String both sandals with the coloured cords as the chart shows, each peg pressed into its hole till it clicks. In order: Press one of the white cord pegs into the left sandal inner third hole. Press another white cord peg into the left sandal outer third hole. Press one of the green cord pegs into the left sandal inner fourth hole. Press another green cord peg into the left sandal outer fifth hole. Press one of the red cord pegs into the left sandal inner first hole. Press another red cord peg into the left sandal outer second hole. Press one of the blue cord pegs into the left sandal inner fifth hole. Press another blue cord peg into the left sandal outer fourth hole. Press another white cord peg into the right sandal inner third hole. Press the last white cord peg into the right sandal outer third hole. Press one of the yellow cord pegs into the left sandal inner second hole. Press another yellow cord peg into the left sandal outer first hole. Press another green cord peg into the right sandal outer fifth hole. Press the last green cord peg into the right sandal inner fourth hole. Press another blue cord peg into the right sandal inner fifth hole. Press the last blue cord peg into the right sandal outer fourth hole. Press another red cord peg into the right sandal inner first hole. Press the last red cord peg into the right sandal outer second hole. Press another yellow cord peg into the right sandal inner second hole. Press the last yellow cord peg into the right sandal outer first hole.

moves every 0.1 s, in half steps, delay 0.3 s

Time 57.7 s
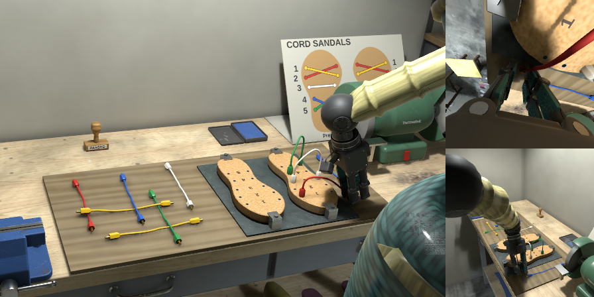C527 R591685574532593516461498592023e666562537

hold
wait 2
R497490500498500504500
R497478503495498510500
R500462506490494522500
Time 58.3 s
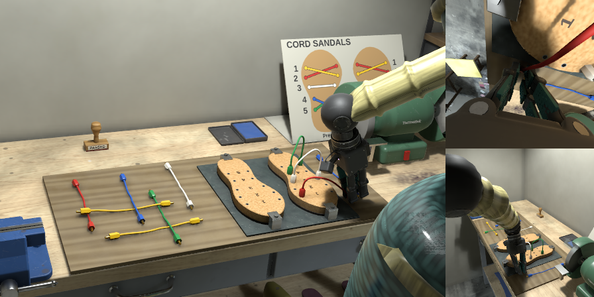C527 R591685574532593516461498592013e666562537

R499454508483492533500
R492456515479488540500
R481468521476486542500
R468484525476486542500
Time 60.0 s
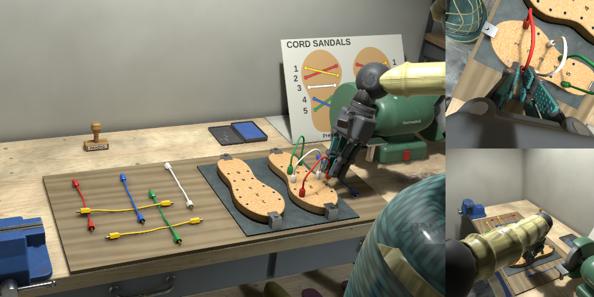C527 R579676585471594481445500584013e694590534

hold
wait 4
R498506501
R498510501
R500510500
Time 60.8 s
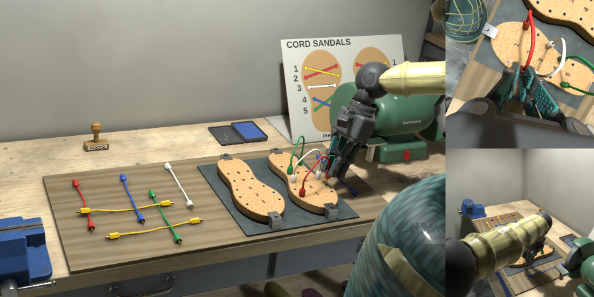C527 R578676584471594481445500584013e693590534

R500506500
R499506498
R499508498
R499510498
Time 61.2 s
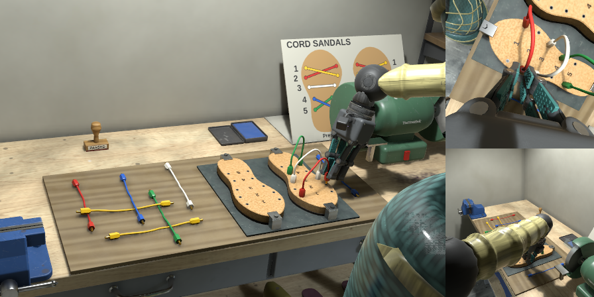C527 R579678585471594481445500584013e693590535

R502510499
hold
hold
hold
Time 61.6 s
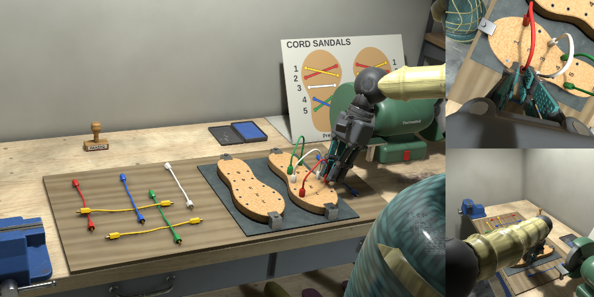C527 R578679585471594481445500584013e693590535

R499512498
R499518498
R500520500
R500520500
R500518500
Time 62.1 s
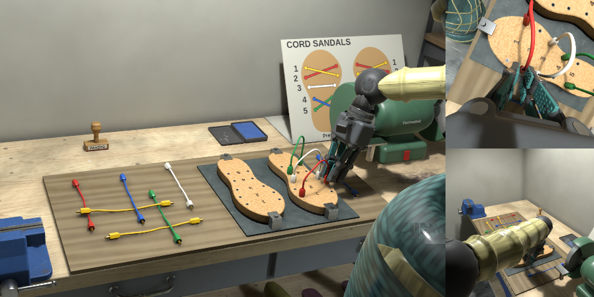C527 R578680585471594481445500584012e693591535

hold
hold
R500506500500500497510
R500502500500500497508
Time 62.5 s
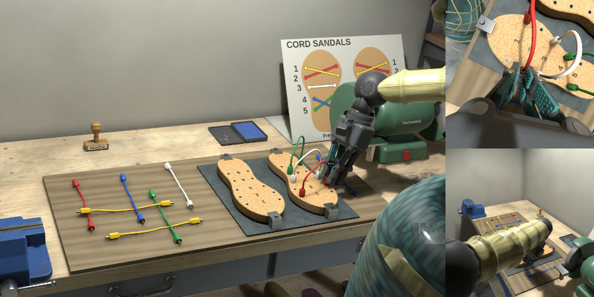C527 R579682585470594481445500584011e693591535

hold
R499494498
R500484497
R503472500
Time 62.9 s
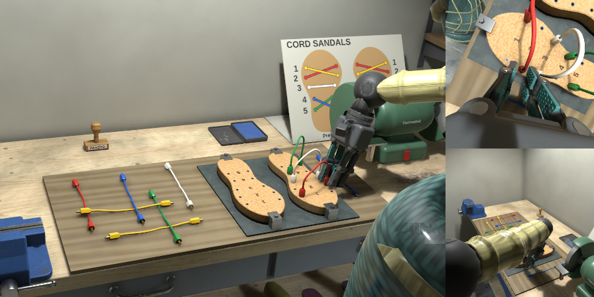C527 R579682585471594480445501584019e692591536

R507446505
R511420506500502500500
R513406509500506503500
R512408511498510504503
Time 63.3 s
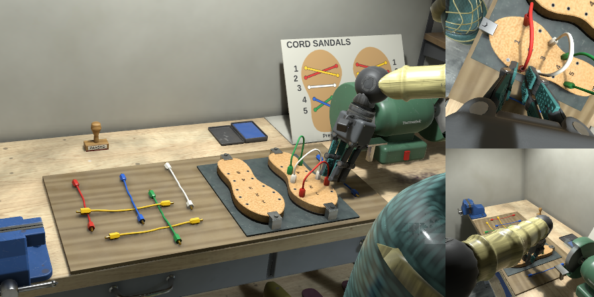C527 R579678585471594481445500584019e693591535

R510430512495522507500
R507454515492534512505
R506470513492542518500
R503480513493544519500e548576479
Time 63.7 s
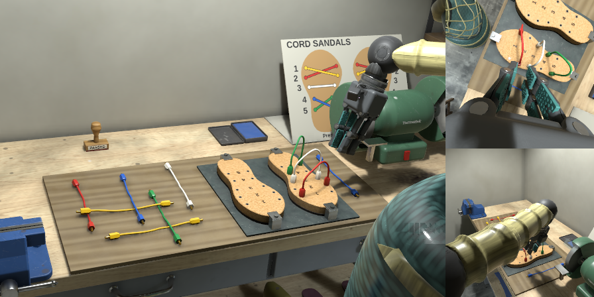C527 R582658588468593482451499587023e698590531

R502484514496546520500e547596481
R502488517499546520505e544598478
R501488520500546521500
R500492518503546521500
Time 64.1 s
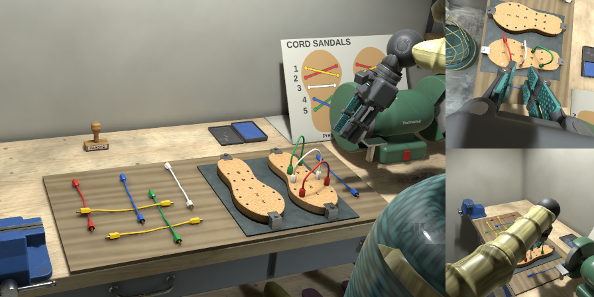C527 R583652591452587490480500598025e707600527

R497494518504546520500
R497496518506546522504
R496498520507548520500
R496500520510548518503
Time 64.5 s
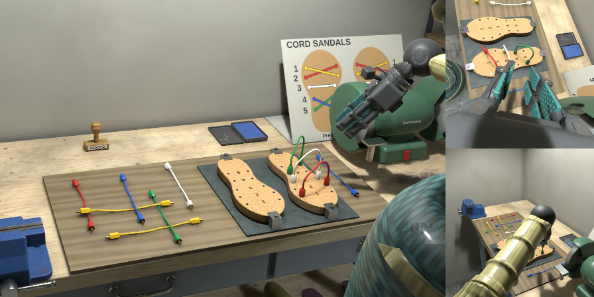C527 R584650595438578510515500599030e715618521

R494500521512546516500
R494502521513546518500
R494504521514548517500
R493504519516548515504
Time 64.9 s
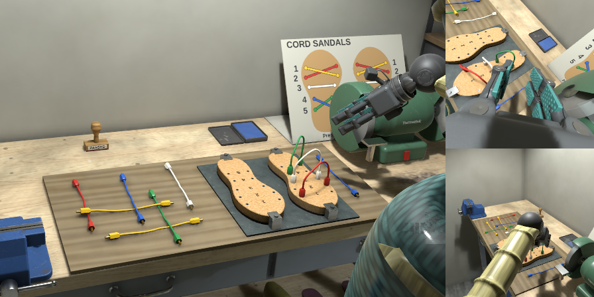C527 R583650600436568536549500587037e720630517

R493504519517546514500
R491504521518546511500
R491510529518544508500
R489520539517538507500
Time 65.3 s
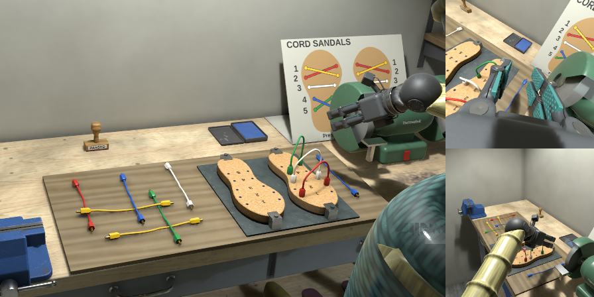C527 R582651605446555563576500565041e720633516

R488544547512524505500
R489570555507512502500
R494592548503506500500e452460539
R495600536e456482535
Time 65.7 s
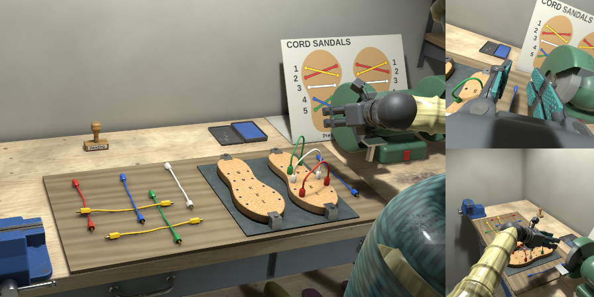C527 R580654612464544582592500540041e714618522

R497582521
R498556513
R500528503
R500508500
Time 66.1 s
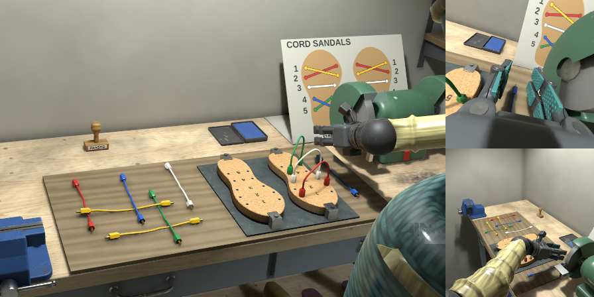C527 R579674622467542584593501536041e704609531

hold
hold
R499500498
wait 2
R500500500
hold
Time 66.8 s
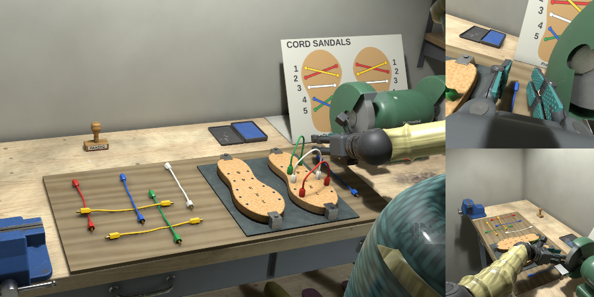C527 R579679623467542584593500536041e701609533

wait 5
R499510498500502500489
R498522501500504500484
R498528507502504499500
R498528513
R498522510
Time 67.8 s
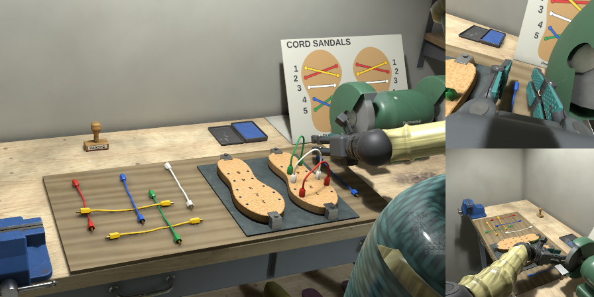C527 R579680623467542585593500536040e700608534

R498514507
hold
hold
hold
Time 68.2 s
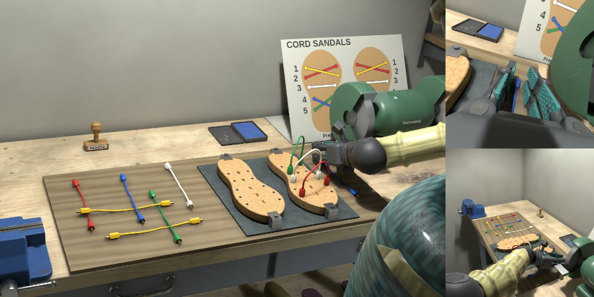C527 R579686625469542585594500534025e696608537

R500502500500500500475
hold
hold
hold
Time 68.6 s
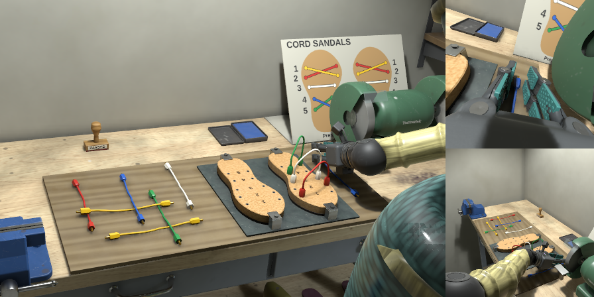C527 R579687625469542585594500534025e696608537

hold
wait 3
R499488498499500498500
R496472495495500497500
R492446494485500495500e512492490
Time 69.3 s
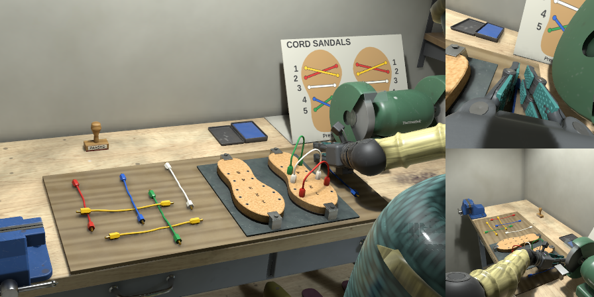C527 R578687625469542585594500534013e696608537

R488428492474498491500e511478488
R488426495467496486500
R487432498464494486500
R485436497463494485500e473432502
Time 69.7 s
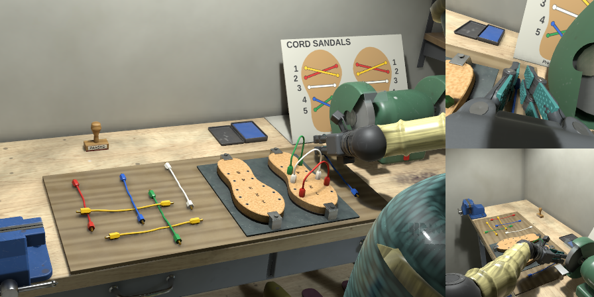C527 R578679625470549582594500534013e698607536

R485434497462492483500e461432507
R483436496460488482500e457434508
R481444493467478483500e461446507
R482454492471468485500e468462506
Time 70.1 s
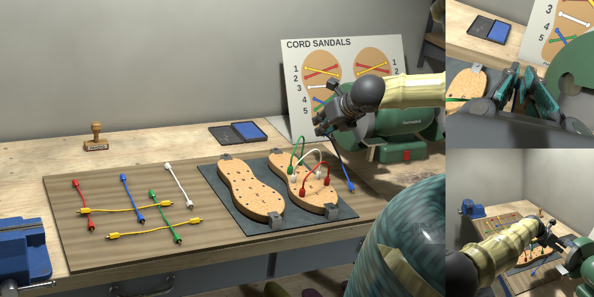C527 R575664624473571565592500539013e695595535

R485464492480458489500e481486506
R487472491485452489500
R485478489489450491500
R482480489489450491500
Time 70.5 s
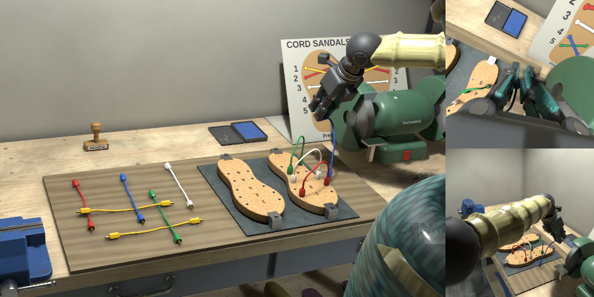C527 R571653623473587541583500556013e688584536

R481484484491450489500
R480486483492450488500
R479490481494450487500
R477492480495450485500
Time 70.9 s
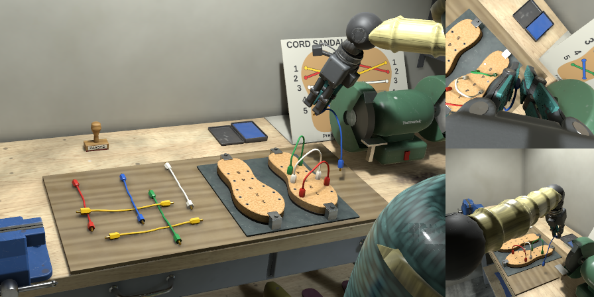C527 R568649621467592522557500582013e684583538

R476496478497450487500
R477498480497450487500
R476500478498450486500
R478500477501452486500
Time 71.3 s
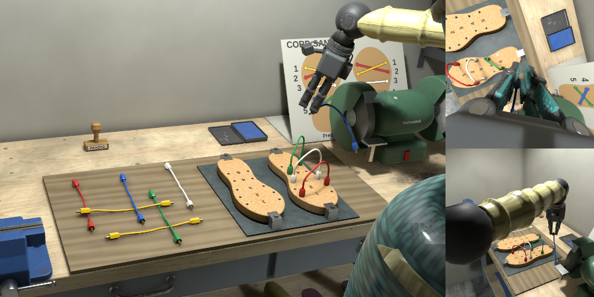C527 R564647617471596507522499598013e677581541

R478500474501452486500
R478500474502450487500
R476504476504450486500
R478508474504452486500
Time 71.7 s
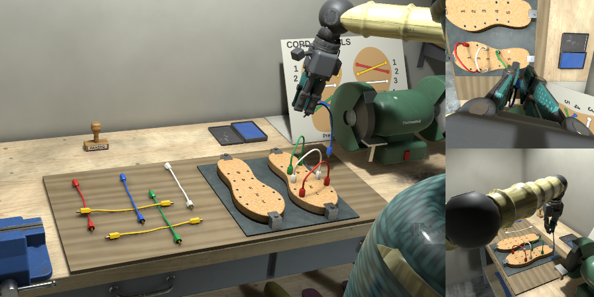C527 R559647612481598497484499599013e668579544

R479508473505452488500
R483512475508452488500
R483522478512460487500
R484534482515470484500
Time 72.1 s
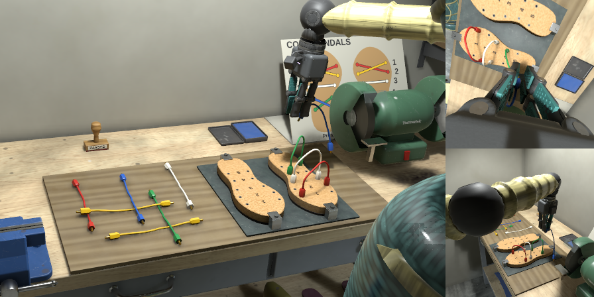C527 R555648608491599495453500588013e660577546

R486550483521482479500
R486560483526494475500
R483562480527500474500
R479560476527500476500
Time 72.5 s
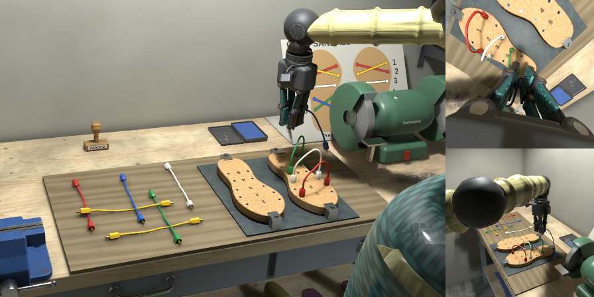C527 R551655603504600504427500569013e655575547

R479560476524500479500
R483556480520500483500
R490542488512500490500
R495526494506500495500
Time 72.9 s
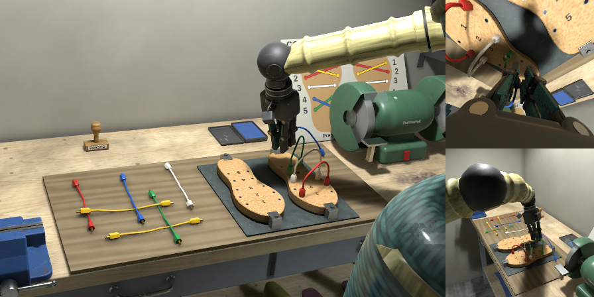C527 R547669598522595524426500568013e642571548

R499512498
hold
hold
hold
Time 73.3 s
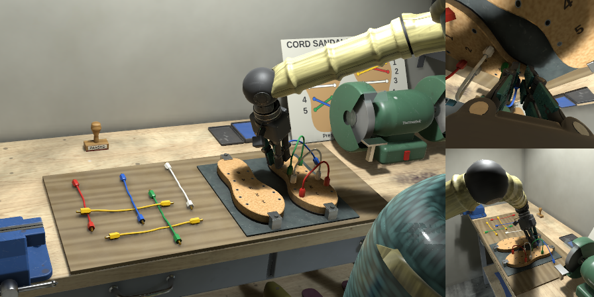C527 R545677596529591531426500568013e632570549

hold
hold
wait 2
R499502498
R499506498
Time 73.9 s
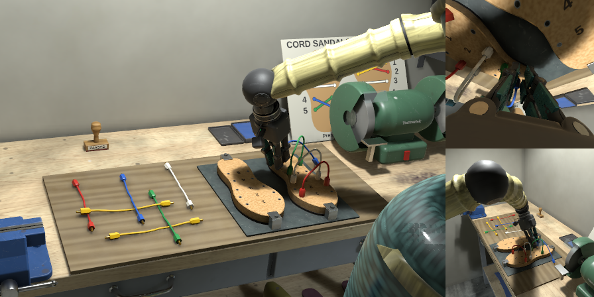C527 R545677596529591531426500568013e631570549

R499506498
R499506498
R499508498
R500510500
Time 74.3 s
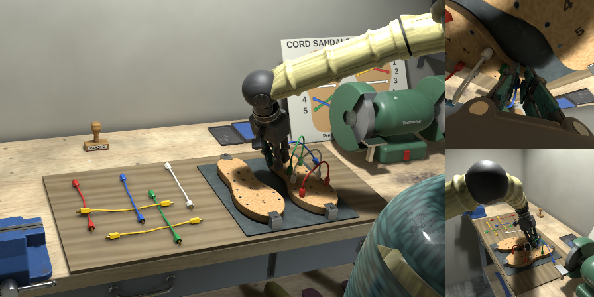C527 R545678596529591531426500568013e631570549

R500508500
R502508499
R502508499
R500506500500500500500
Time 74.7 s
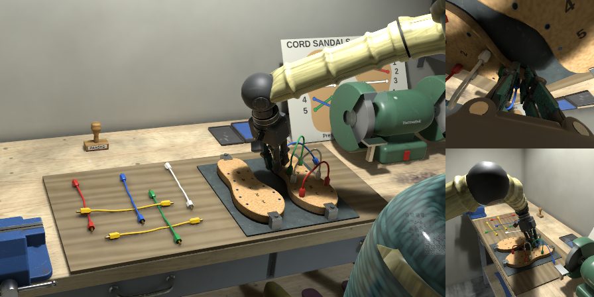C527 R545680596529591531426500568013e630571550

hold
hold
R502510499
R502516499
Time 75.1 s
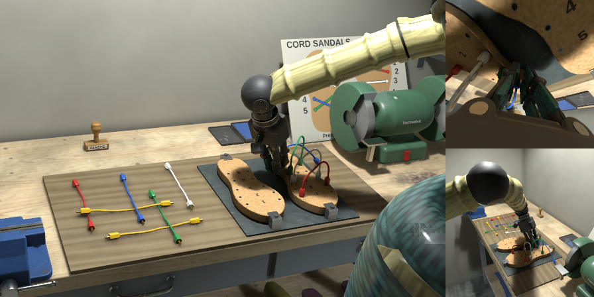C527 R545681596529590532426500567013e630571550

R500518500
R500520500
hold
R502512499
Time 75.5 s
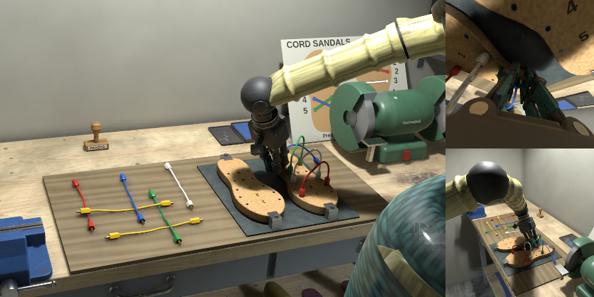C527 R545681596529590533426499567013e629571550

hold
hold
R500506500496500501510
R500502500496500501506
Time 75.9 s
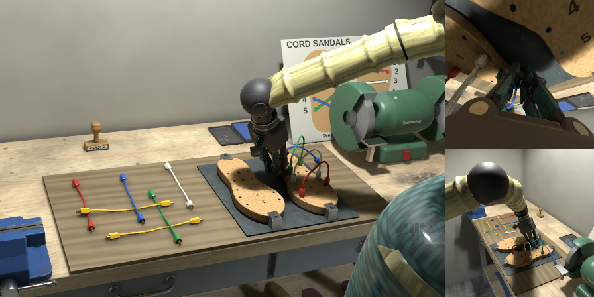C527 R545682596529590533426499568013e629572550

hold
R502496499
R499486496
R495474494
